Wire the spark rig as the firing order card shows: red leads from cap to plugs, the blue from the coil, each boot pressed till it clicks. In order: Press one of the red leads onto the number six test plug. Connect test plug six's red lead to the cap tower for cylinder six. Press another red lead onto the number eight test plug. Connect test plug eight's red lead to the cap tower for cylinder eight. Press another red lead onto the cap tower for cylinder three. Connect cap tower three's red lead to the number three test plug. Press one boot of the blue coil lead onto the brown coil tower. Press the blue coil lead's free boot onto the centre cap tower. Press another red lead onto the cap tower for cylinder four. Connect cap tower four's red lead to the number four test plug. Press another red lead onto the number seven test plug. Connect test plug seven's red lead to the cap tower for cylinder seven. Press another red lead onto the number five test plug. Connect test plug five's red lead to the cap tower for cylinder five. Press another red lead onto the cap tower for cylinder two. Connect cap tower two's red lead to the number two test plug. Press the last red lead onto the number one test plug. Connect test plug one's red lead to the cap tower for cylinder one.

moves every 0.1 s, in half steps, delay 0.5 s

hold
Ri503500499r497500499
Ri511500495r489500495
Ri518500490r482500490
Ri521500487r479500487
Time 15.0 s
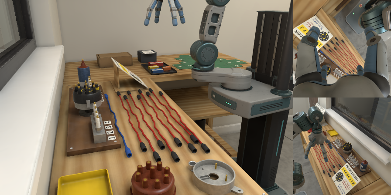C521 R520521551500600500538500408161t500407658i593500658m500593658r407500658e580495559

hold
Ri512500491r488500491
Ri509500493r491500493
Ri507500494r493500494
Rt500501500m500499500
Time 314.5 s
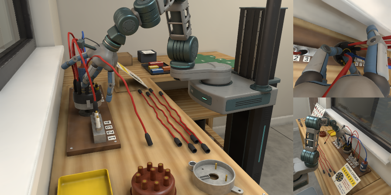C521 R444567466441580511520502598008t500488656i598500656m500515657r403500656e524489506

R500524500m500457464
R497530499
R497532499
R498534501
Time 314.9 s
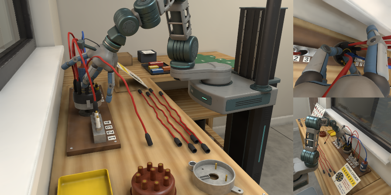C521 R444567466441580511521502598008t500489656i598500656m500515657r403500656e524489506

R501530502
R501532502
hold
hold
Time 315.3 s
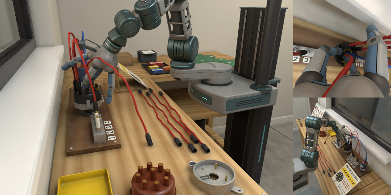C521 R444568465441580510520502598008t500489655i598500656m500516657r403500656e524489505

hold
R501514502501500497500
R501502502499500498500
R501502502t500519488i506500496m500466475r493500496
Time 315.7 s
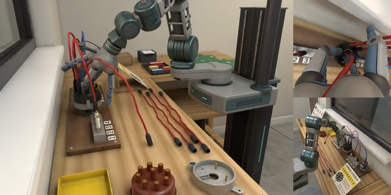C521 R444569465440579510521503598007t500489655i598500656m500516657r403500656e524489505

R501502502t500504497i518500489m500486491r485500491
R500502500500500500500t500493502i518500489m500502499r479500487
Rt500491502i515500490m500504500r483500488
Rt500491502i507500495m500505500r487500489
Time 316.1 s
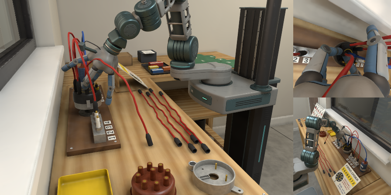C521 R444569465440579511521503598008t500489655i598500656m500516657r403500656e524489505

R500500500t500496501i512500490m500504501
Ri508500493m500501500
Rt500501500i505500496
Rm500499500
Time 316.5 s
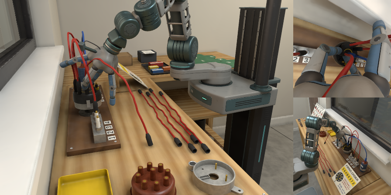C521 R444569466440580510521503598013t500485656i612500648m500517657r386500646e524489506

Rt500501500
R500498500
R506482499498498492500
R516464497496498482500
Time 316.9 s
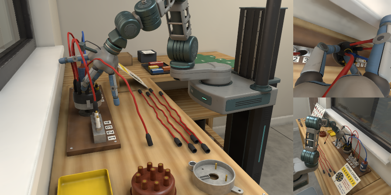C521 R444569465440580510521503598023t500479658i624500638m500521657r376500639e524489506

R543460493492502470500
R572462483491504462500e507494519
R592466478490506460500
R603468479492504464500
R608472480494500469500
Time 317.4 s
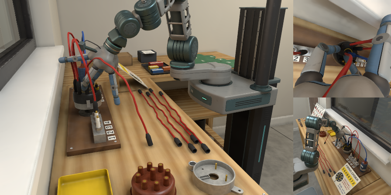C521 R445568465442581510520503598021t500480657i624500638m500520657r376500638e525489506

R610474479496498478500t500498500m500503500
R611472478496500482500
R611472473498498486500t500498500m500502500
R604490462501482493500
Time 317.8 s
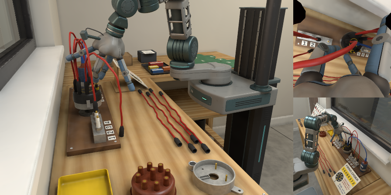C521 R459560462463593505523504597021t500480657i624500638m500520657r376500638e527487511

R590508452506464499500
R569518454509452500500
R550518461510446502500
R537516471510442502500
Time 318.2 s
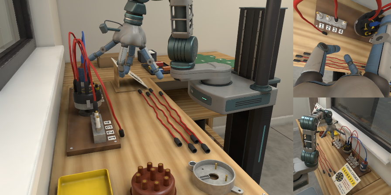C521 R482554458479598501523504597024t500479657i624500638m500522657r376500638e533485516

R534514473512440501500
R530512475512440501500
R528512475512442501500
R525512479512442501500
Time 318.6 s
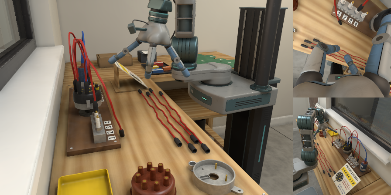C521 R501554448481598500501501600026t500478658i624500638m500522657r376500638e537484514

R525510479512442501500
R525510479512442501500
R524510480512442501500
R524510480512442501500
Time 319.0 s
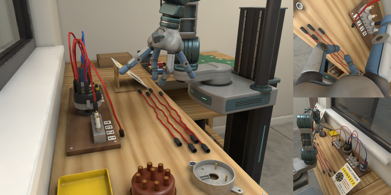C521 R508557442480598499458492591026t500478658i624500638m500522657r376500638e539484509

R521510479512442501500
R522510481512442501500
R522510481512442503500
R522510481514442502500
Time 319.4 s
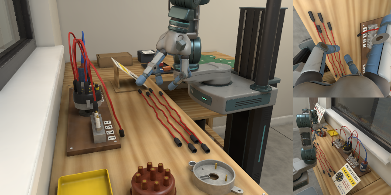C521 R514560438479598499425484564026t500478658i624500638m500522657r376500638e541485506

R523510478513442500500
R520510477513442500500
R517510476513442500500
R516510473513442500500
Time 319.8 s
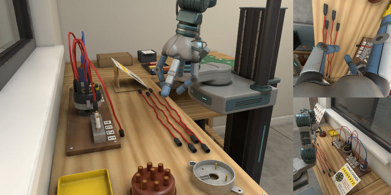C521 R519562433479598499405479524026t500478658i624500638m500522657r376500638e542485502

R514512469513442500500
R510512469513442500500
R506512466514442498500
R502514462514442498500
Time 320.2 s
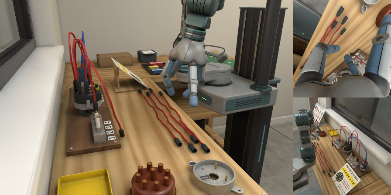C521 R523564429478598500404478480026t500478658i624500638m500522657r376500638e544486497

R494514459514442498500
R487514455513442496500
R479514450511442495500
R468516442510444493500
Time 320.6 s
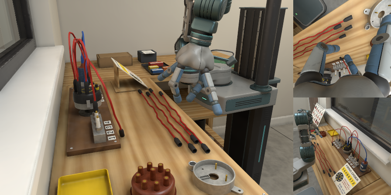C521 R526566422478598500422482440026t500478658i624500638m500522657r376500638e546488490

R457518438508448494500
R446530446505464496500
R435542462501484497500
R433550490499496498500
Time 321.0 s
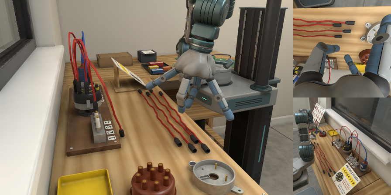C521 R525569414480598502455493411026t500478658i624500638m500522657r376500638e547491480

R439550511
R453542522
R467532518
R483518510
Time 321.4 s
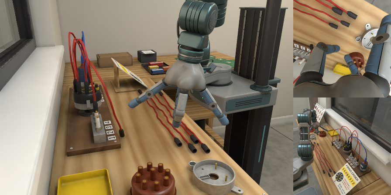C521 R517574402484599502489500401026t500478658i624500638m500522657r376500638e543498468

hold
hold
hold
R495500509501482502500t500501500m500499500
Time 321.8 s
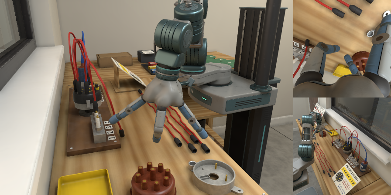C521 R504584402485599502491500400026t500478658i624500638m500522657r376500638e536502466

R491498518504464503500t500504498i499500501m500494497r501500501e492496521
R489496523504454505500t500501500i500500499m500499500r500500499
R488498526506450504500i500500499r500500499
R489498528507446505500i501500499r499500499
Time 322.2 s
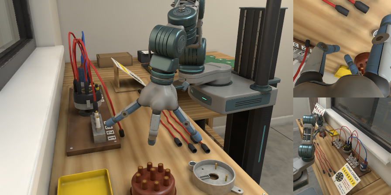C521 R502586403485599501491500400026t500478658i624500638m500522657r376500638e534502467

R487498533509444505500
R483496535509442505500
R483498535510442506500
R483498539512442506500
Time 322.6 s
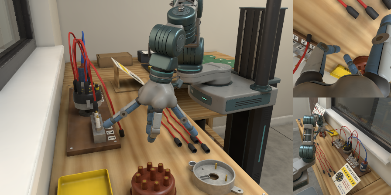C521 R500586406483598500512502401021t500480657i623500639m500519656r377500639e533501471

R483496544512442506500
R479496548512444506500
R474496557511444508500
R467496569510450511500
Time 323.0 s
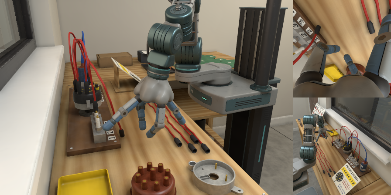C521 R497586413479598498551509414023t500479657i625500637m500521657r375500637e533498477

R462500574506460513500
R459516548502478508500
R457534516500494504500
R460544490
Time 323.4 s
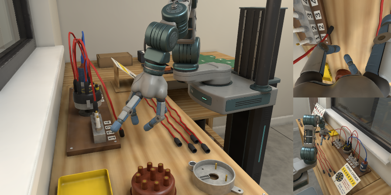C521 R493585422476597496581518444023t500479657i625500638m500521657r376500638e532494486

R466544481
R478536486500500500500
R488528493
R495520498
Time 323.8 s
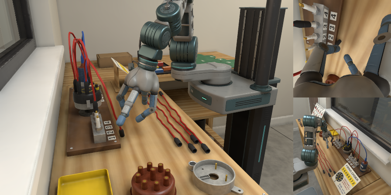C521 R485586435470595492592526471023t500479657i625500638m500521657r376500638e530490497

R497514499
R497508499
hold
hold
